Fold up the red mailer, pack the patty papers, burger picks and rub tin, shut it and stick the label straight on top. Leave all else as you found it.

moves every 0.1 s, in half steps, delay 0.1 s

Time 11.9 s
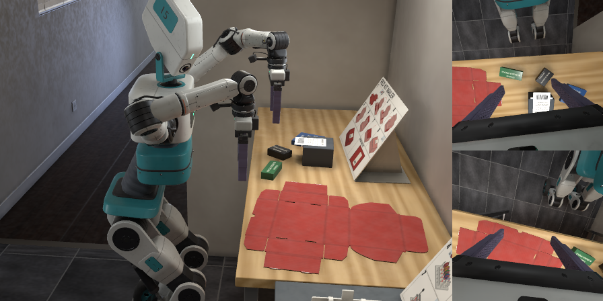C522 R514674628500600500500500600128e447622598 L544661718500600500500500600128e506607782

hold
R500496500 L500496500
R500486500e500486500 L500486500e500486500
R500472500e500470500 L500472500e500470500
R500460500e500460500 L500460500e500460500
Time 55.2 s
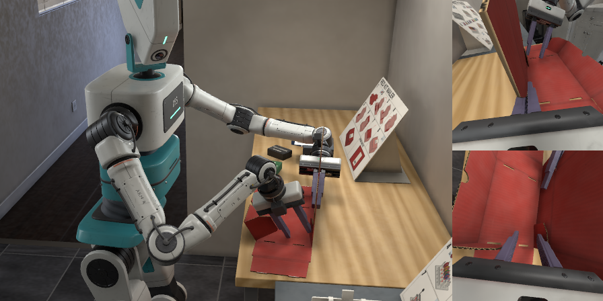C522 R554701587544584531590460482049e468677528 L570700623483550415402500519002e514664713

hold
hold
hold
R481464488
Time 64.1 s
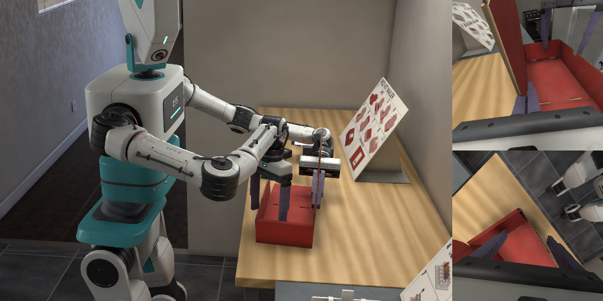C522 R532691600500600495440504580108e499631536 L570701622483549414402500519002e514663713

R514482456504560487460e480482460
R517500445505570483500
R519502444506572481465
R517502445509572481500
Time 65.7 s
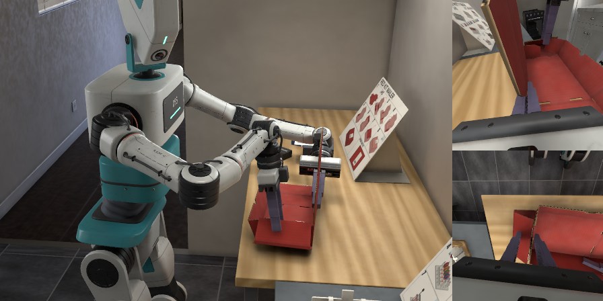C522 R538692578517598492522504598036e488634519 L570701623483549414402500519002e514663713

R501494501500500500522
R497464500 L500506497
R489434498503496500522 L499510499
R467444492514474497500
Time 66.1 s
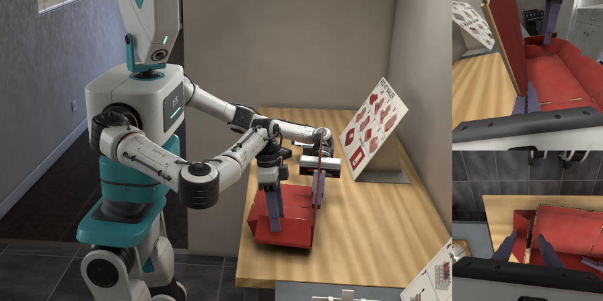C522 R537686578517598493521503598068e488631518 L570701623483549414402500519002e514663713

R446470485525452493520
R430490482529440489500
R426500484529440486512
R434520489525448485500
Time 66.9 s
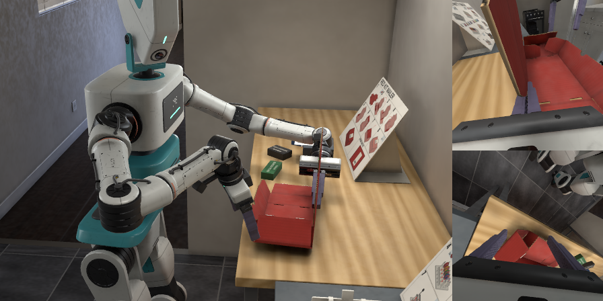C522 R516692574524591534461477589110e449636496 L570701623484549414402500519002e514663713

R539520508
R547502508
R547500511
R537496531496502499500
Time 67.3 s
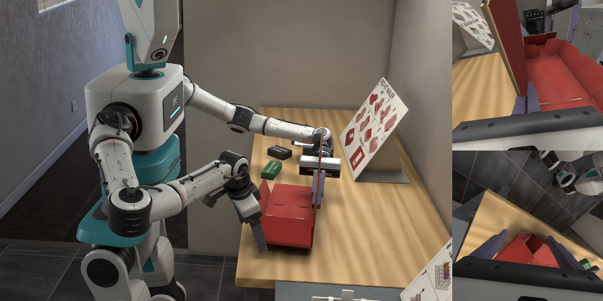C522 R524697576523591534460477589110e458639499 L570701623484549414402500519002e514663713

R522492550492502500500
R514490553489500501500
R512490549487498499500
R510492542489500501500
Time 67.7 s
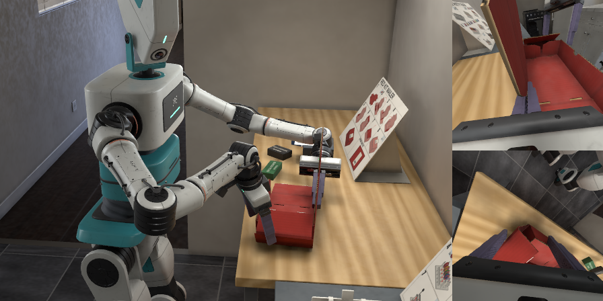C522 R528695586522593528460483590110e472640507 L570701623484549414402500519002e514663713

R509494535492500500500
R507496520
R505498507
R503500503500500500500
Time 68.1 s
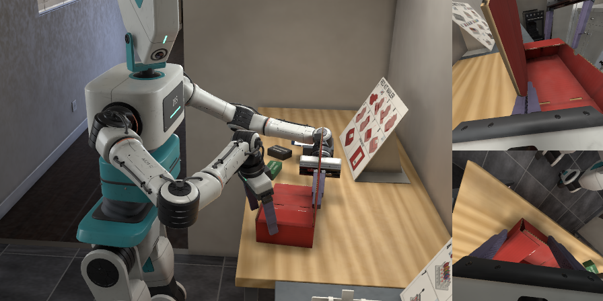C522 R529694591522595522460488591110e478640511 L570701623484549414402500519002e514663713

hold
hold
hold
R499494499515502498500
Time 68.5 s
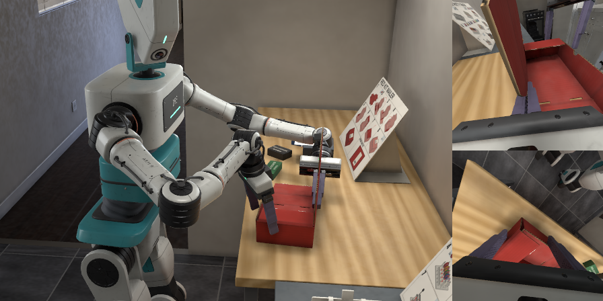C522 R529694592522595522460488591110e478640512 L570701623484549414402500519002e514663713

R496486499532504497500
R494482497537504498500
R497482497534508498482
R518490492526530510500
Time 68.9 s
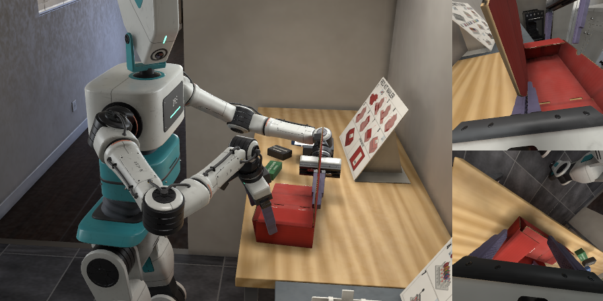C522 R528691591524588541462469587110e465642503 L570701623483549414402500519002e514663713

R539498487518552527465
R550502486514562535500e528498514
R548504487510562531460
R529512486485540519471
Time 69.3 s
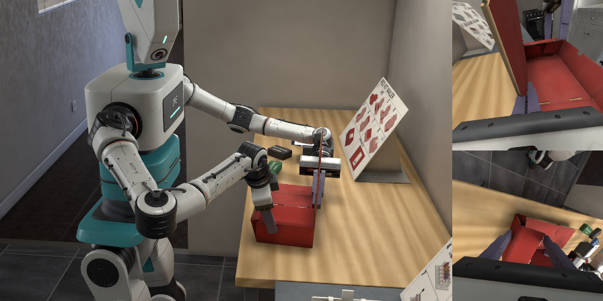C522 R536690588524587543505454589076e469642506 L571701623484549414402500518002e514663713

R509520487461514510500
R504520490468502503500
R502524491485502502493
R504530490479502505500
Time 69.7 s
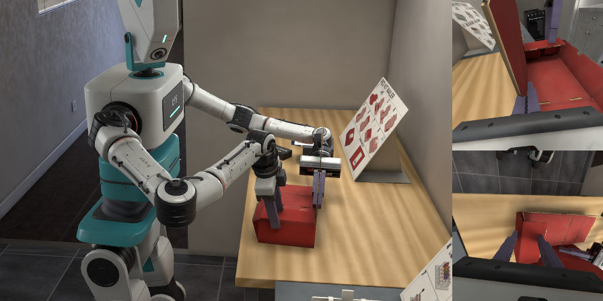C522 R538690587523594526518469594051e477639511 L571701623485549414402501518002e514663713

R502536486465502506491
R501542484458502508500
R501548482457502509500
R501552482466502507500
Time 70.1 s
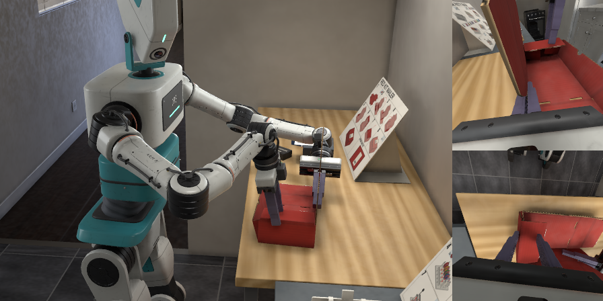C522 R538690587520598509519487597048e487636519 L571701623485549414402501518002e514662712

R500556479479502505484
R499570475
R499582472
R506504497501500501510 L506506497500500500500
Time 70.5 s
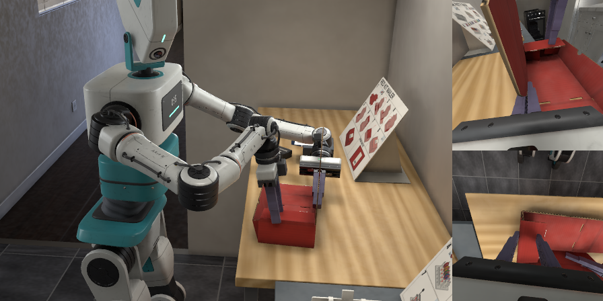C522 R538689587520598503518493598046e488636520 L571701623485549414402501518002e514663712

hold
R507510504497498497509
hold
hold
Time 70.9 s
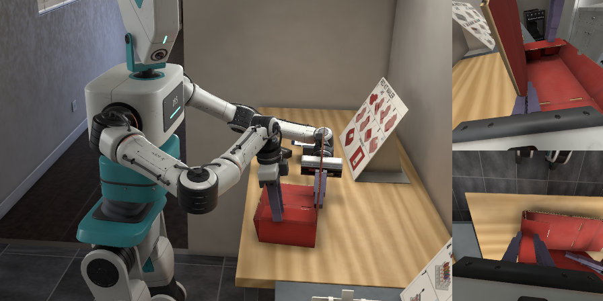C522 R539688587520598505519491598040e488636519 L572701623484549414402501519002e515662712

R500512503497500500500
hold
hold
R500502497491498513514 L499508499
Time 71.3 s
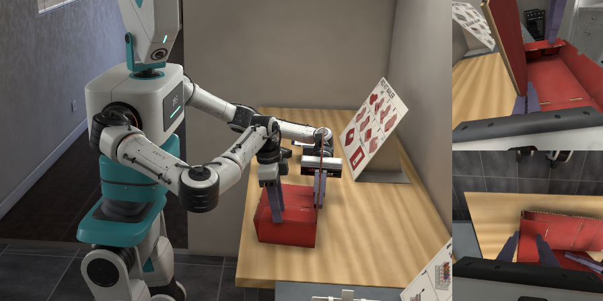C522 R539689587520598505519491598047e488636520 L572701623484549414402501518002e514662712

R499492499483492525540 L499510499
R493490507487460518540
R488494516495432506537
R491498510499448501500
